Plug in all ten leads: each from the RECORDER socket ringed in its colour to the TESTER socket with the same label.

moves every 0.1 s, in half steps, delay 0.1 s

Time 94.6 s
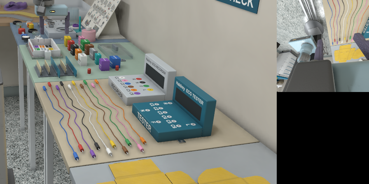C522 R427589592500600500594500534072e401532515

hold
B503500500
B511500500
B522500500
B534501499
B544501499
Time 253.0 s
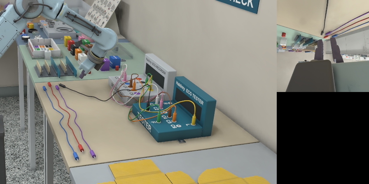C522 R451646652450581530463511408019e409569607

R448538550504516535500
R451544544504516535500
R462542533502512530500
R472536523503510523500
R483526514503506514500
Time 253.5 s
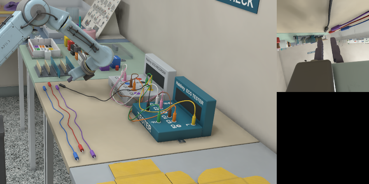C522 R440655662435565538450502413019e412575612

R492516506500502506500
R496508501
R500502500500500500500
hold
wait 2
R484512504
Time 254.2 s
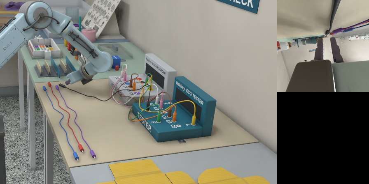C522 R438658663432562540449500414019e414578614

R469522509500502500500
R465524513
R475520511
R486514509
R492506506
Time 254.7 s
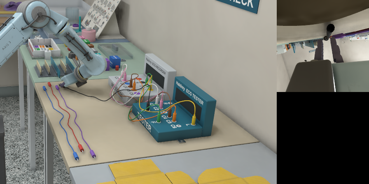C522 R432663666433562541448500415019e411578617

R497502503
hold
R500500500500500500481
hold
hold
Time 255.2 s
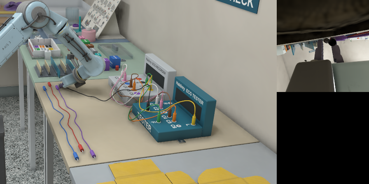C522 R431664666433562541448500415012e411578617

hold
hold
hold
R503478500500498494500
R507454501499494487500
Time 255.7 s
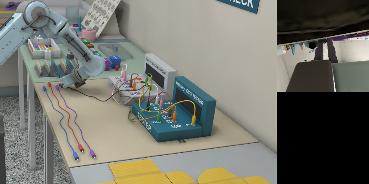C522 R431663666433562541448500414011e410577617

R516430501498490476500
R525422503497486469500
R537420503497486466500
R547424504497486466500
R554434505497484466500
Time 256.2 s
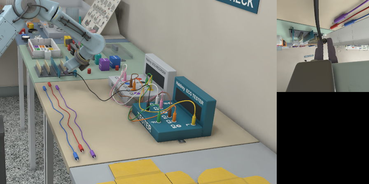C522 R438644667447578533459510409011e402568612

R559438505497484466500
R564446507497486466500
R568452505498486465500
R569458504498486465500
R571462505497486466500
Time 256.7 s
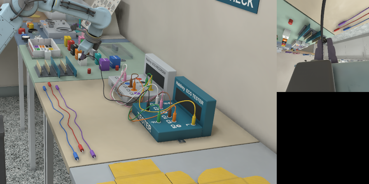C522 R453630668468591525475517405011e402568612

R574466505496486465500
R576472505496486465500
R575474504498484465500
R576480505498484465500
R576482505498486465500
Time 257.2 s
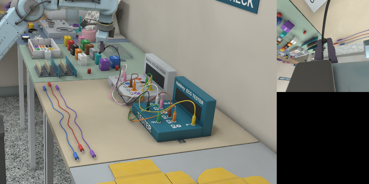C522 R473621669495598519495519402011e407573615

R576488505497486466500
R576490503497486466500
R578494504498486465500
R578500504498486465500
R576508505497486466500
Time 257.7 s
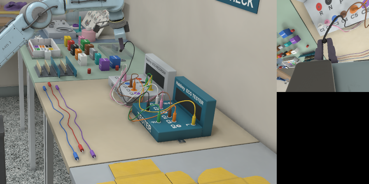C522 R496618670527594518516514402011e415581617

R575520504497486466500
R569532504498486465500
R554550503498486467500
R538566504498488470500
R520576503499492479500
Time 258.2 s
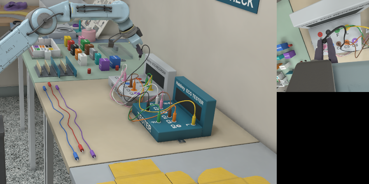C522 R514626671552583521532503405011e417585619

R506580503499494487500
R500570500500498494500
R497554500
R497536500
R500522500
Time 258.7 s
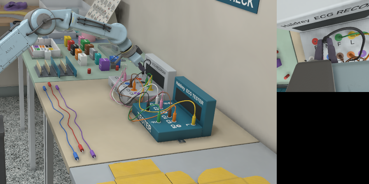C522 R516644671558578522535500406011e416586621

R500510500
hold
hold
hold
hold
R501506499
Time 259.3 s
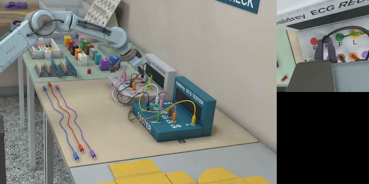C522 R516646671558578522535500406011e416587621

R503510500
R503512500
R500510500
R500512500
R500516500
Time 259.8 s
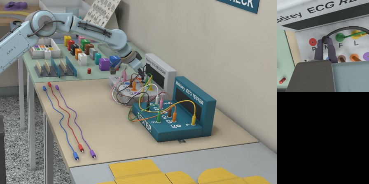C522 R516648671558578522535500406011e417588622

R500522500
R500526500
R500528500
R500534500
hold
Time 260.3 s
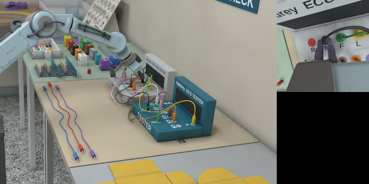C522 R516651671559577522535500406011e417589622

hold
R499512501
R499500501
R499498501
hold
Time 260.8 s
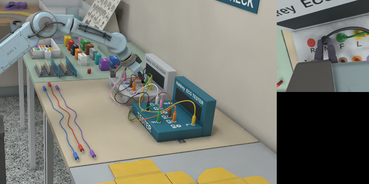C522 R516651671558578522535500406011e417589622

hold
R499498501500500500510
R499498501500500500508
hold
hold
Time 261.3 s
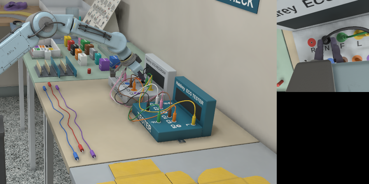C522 R516651671558578522535500406019e417589622

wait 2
R484484496503502506500
R469468492506508511500
R449458486509514517500
R435460483510518524500
R436466482511520528500
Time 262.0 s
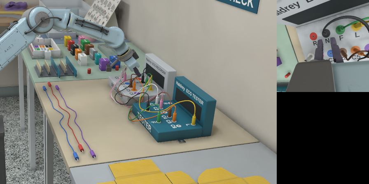C522 R508644669552583522528508404019e411580619

R443478483513522530500
R450488482511522528500
R449488483511522528500
R448492485511520528500
R448496485511520528500
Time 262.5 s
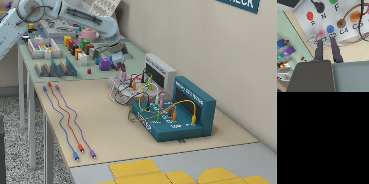C522 R493639665534591523504523403019e406572614

R448494482513520530500
R448496485513520530500
R448500485511522528500
R446500483511522528500
R446500483511520528500
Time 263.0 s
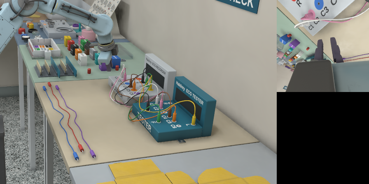C522 R480638661516594529481531407019e402566610

R449502483511520528500
R448506485511520528500
R450506485513520527500
R449506486513520527500
R448508485511520528500
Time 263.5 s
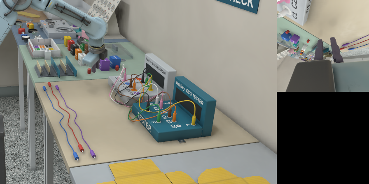C522 R464639657497592539452533419019e398559602

R449510486511520528500
R450512487511520528500
R450512487513522530500
R450514487511520528500
R453518487513520527500
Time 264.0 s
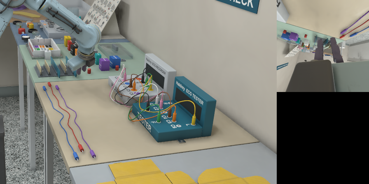C522 R450642653483584552429526434019e396556597

R455520489513520527500
R456524490511520528500
R455526495511520528500
R459532496511520528500
R466536497513520527500
